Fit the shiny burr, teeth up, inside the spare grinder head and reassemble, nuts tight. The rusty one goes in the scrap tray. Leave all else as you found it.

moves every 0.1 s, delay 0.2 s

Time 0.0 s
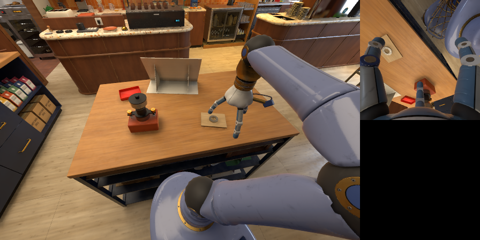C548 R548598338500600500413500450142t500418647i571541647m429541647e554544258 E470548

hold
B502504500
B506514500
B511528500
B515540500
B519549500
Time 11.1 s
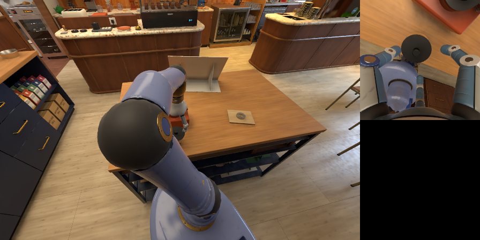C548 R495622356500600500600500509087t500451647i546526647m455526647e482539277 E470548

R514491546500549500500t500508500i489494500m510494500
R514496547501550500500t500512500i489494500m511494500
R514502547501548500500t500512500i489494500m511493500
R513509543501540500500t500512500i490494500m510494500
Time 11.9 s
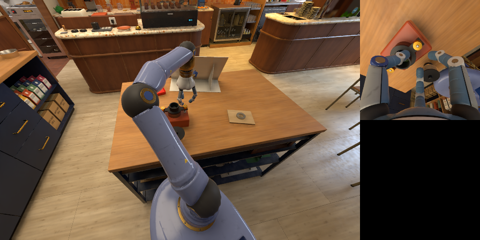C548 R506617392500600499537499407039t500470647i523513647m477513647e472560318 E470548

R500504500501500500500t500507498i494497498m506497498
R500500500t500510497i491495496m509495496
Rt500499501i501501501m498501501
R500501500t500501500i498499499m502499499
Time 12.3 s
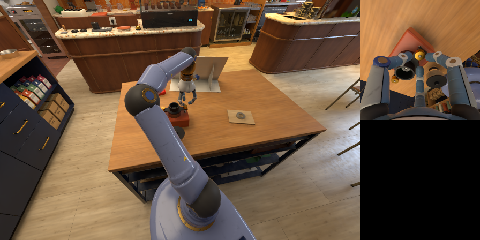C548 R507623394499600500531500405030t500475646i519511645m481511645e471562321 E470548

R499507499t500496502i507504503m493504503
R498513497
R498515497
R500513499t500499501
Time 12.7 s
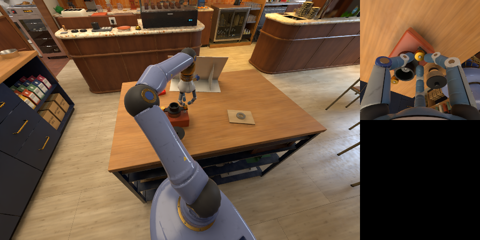C548 R506624394500600500531500405024t500478645i516509645m484509645e471562321 E470548

R500507500
R500502500
hold
hold
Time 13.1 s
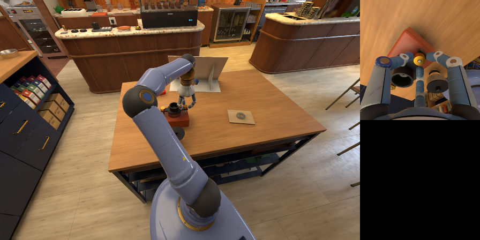C548 R506629393500600500531500405032t500476647i520512646m480512646e470563321 E470548

Rt500503500i498499500m502499500
Rt500506500i496498500m504498500
hold
Rt500506500i496497500m504498500
Rt500500499i496497500m504498500
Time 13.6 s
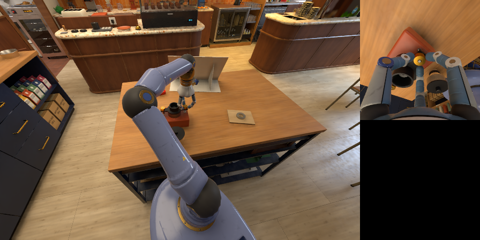C548 R506630393500600500531500405026t500479647i518511647m482511647e470563321 E470548

Rt500503499i499499500m501499500
Rt500510495i489494494m510494495
Rt500519491i480489487m518489488
Rt500523488i474485482m524486483
Ri476486483
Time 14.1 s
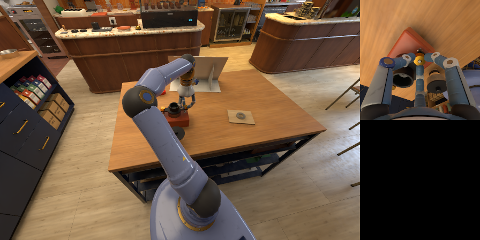C548 R506630393500600500531500405019t500482646i515509646m486508646e470563321 E470548

Rt500519490i479487486m519488487
Rt500516492i482489489m516490490
Rt500515493i483490490m515491491
hold
R500499500500497500500e498503501
R500499500500492500500e499501501
R500499500500487500500
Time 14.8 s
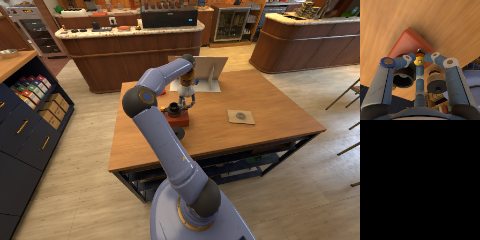C548 R506630393500600500532500405019t500482646i515509646m486508645e470563320 E470548

R500499499500482500500t500517492i482488489m516490490
R499499499500476500500t500515493i484488490m516491491
R499499499500469500500t500517492i483488489m517491490
R499499499500458500500t500519491i480486487m519489488
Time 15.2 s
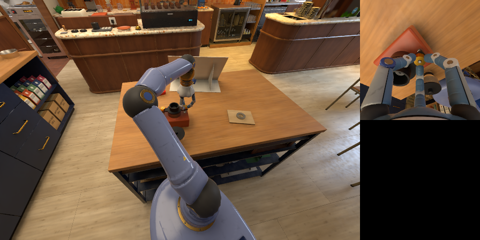C548 R506630393500600500552500415018t500482646i515510646m486508645e470563320 E470548

R499499499500448500500t500520489i478485484m521488486
R500499499500445500500t500521489i476484483m522487485e514488496
R499499499500444500500
R499499499500443500500
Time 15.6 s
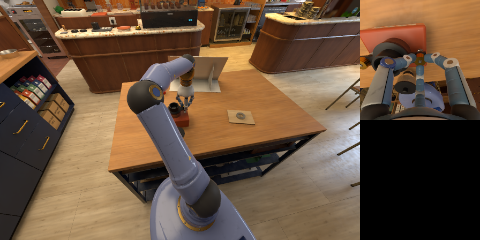C548 R506630393500600500596500473018t500483646i515509646m486508645e476557318 E470548

R499499499500443500500
R499499499500444500500
R499499499500443500500e515491497
R499499499500443501500
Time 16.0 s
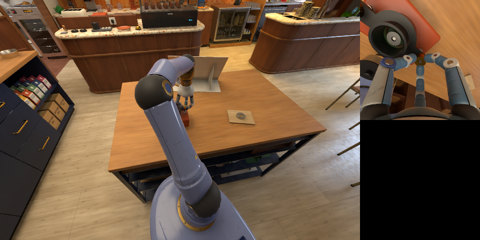C548 R506630393500600500585500553018t500483646i515510646m486509645e483552317 E470548

R499499499500444501500
R499499499500444500500
R499499499500447500500
R499499499500466500500i477482483m523486484
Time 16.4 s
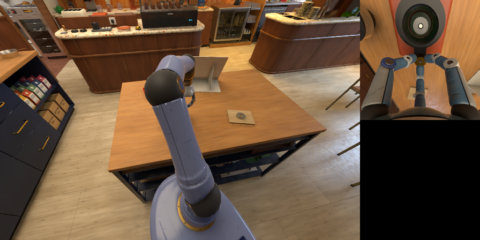C548 R506630393500600500518500598018t500484646i514511646m486509645e490548316 E470548

hold
hold
hold
R500500500500500500500
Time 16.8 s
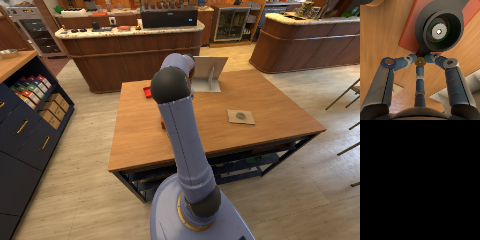C548 R506630394500600500489500599018t500484646i514510646m485509645e492547316 E470548

hold
hold
hold
R499499499500502500500t500512494i486488491m515492492
R498499499500506500500t500502499i497498499m503498499
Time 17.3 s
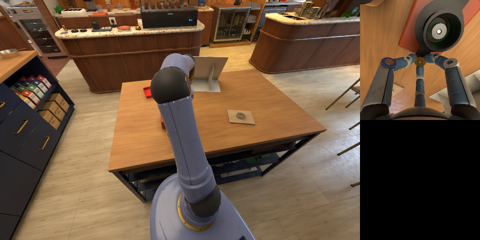C548 R506630394500600500488500599018t500484646i514510646m486509645e492547316 E470548

R498499499500514500500t500499500i501500500m499500500
R498499499500523500500t500499500i501501500m499500500
R499500499500535500500t500498500i502501500m499500500
R500500499500546501500t500498500m499499499
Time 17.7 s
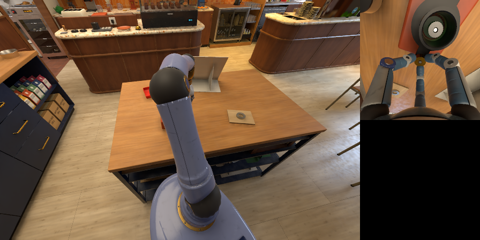C548 R506629394500600500503500600022t500482646i516511646m484510646e492548316 E470548

R500500500500551501500
R500500500500552500500e484508503
R500500500500552500500m500499499
R500500500500552500500
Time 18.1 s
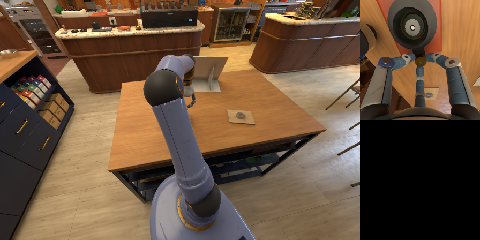C548 R506630394500600500565500576026t500480647i517512646m482511646e488549316 E470548

R500499500500552500500
R500500500499553500500i500500499m501500500
R500500500500553500500e483513504
R500500500500552500500t500499500
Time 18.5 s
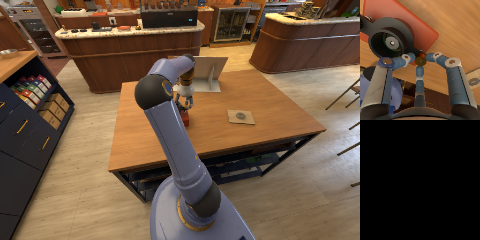C548 R506629393500600500600500509025t500480646i518512647m482510645e482553317 E470548

R499500500500552500500
R500500500500552500500t500499500
R500500500499552500500i499500500
R500500499499549500500e486515506
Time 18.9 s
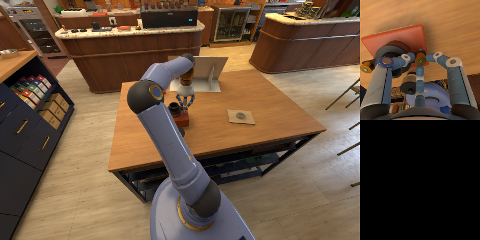C548 R506629394500600500577501436026t500479646i518512646m483510645e475558319 E470548

R500500500500531500500
R500500500500511500500m499500501
Ri501499501
Rt500499500m499501501
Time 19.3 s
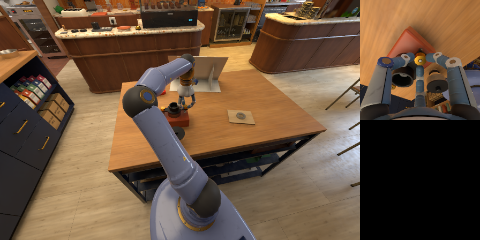C548 R506629393500600500531500405026t500479646i518512646m483510645e470563320 E470548

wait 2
Rm499500500
R501500500
Ri501500500m499500500
hold
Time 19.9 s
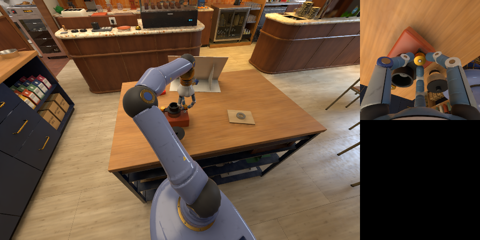C548 R506629393500600500531500405028t500478646i519511647m481511646e470563321 E470548

hold
R500500500500499500500t500505500i495497500m504498500
R500500500500497500500i495497500
R500500500500496500500t500505500i495497500
R500499500500496500500t500501499i498499499
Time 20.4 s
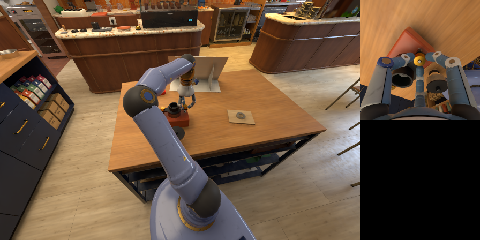C548 R506630393500600500532500405025t500479647i518510647m482510646e470563321 E470548

R500500500500493500500t500506497i493495496m505497497
R500500499500487500500t500511495i487491493m512493494
R500500499500472500500t500514494i483489490m516491491
R500499500500455500500m515492492
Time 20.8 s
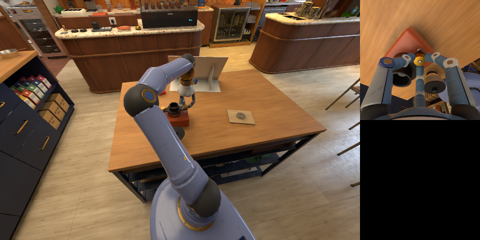C548 R506630393500600500541500409021t500481646i516510647m485509646e471562320 E470548

R500499500500447500500e513488496
R500499500501447500500i485489491
R500499500501446500500i485488491
R500499500500446500500
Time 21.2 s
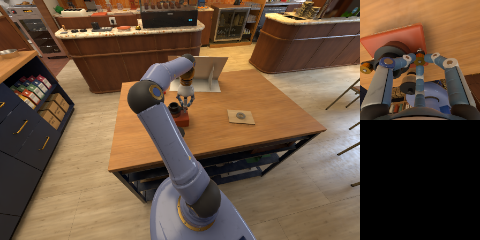C548 R506629393500600500592500461019t500482646i515510646m486508646e477556318 E470548

R500499500500446500500
R500499500500446500500e514491498
R500499500500447500500
R500499500500446500500
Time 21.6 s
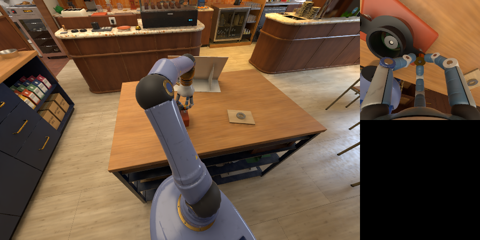C548 R506629394500600500595500530019t500482646i515510647m486508646e482553317 E470548

R501499500500446501500
R501499500500446501500
R501499500500446500500e511496499
R500499500500450500500i485487490m514494492
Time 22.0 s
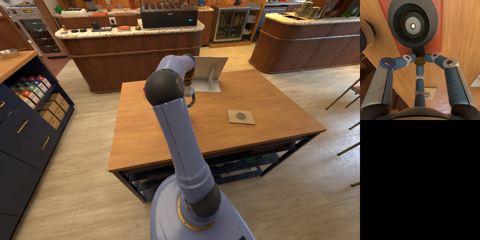C548 R507630394500600500545500589019t500482646i515510647m486508646e488549317 E470548

R501499500500468500500
R501499500
hold
hold
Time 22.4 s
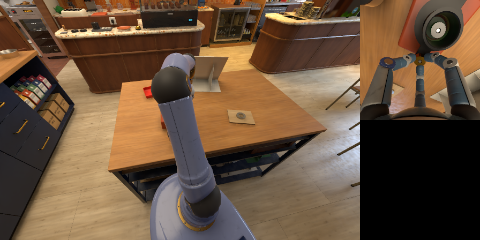C548 R507629394500600500488500599019t500482646i516509647m486509645e493547316 E470548

R501499500500503500500t500506497i492494496m507496497
R501499500500506500500t500501500i499500500m500500501
R500499500500514500500t500499500i501500500m499500500
R500499499500523500500t500499500i501501500m498501500
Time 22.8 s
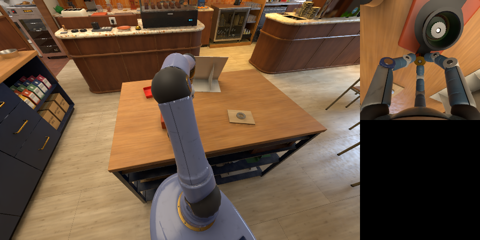C548 R507629394500600500491500600020t500481646i516509647m486509646e493548316 E470548

R500500499500535500500t500498499i501501499
R500500499500546500500i501501499m498501499
R500500500500551500500e485507502
R499500500500553500500
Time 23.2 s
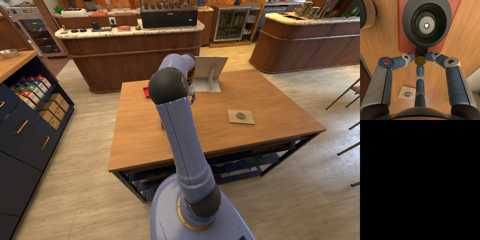C548 R507629394500600500540500591025t500479646i518510647m484510646e490549316 E470548

R499499500500553500500i501501500m499500500
R500500500500552500500m498500501
R500500500500552500500
R499500499500552500500t500499500m498501501e483511503
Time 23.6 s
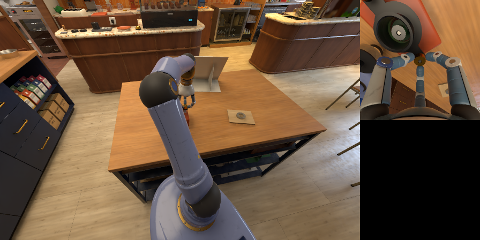C548 R507629394500600500589500545027t500478646i519511646m483511645e485551317 E470548

R500500499500552500500t500499501
R500500500499552500500
R500500500499552500500
R500500500500552500500
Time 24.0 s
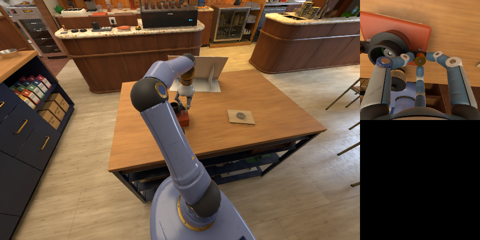C548 R506629394500600500595500470029t500477647i520512647m481511646e478555318 E470548

R499500499500552500500e484514504
R500500499500548500500
R500500500500530500500
R500500500500512500500
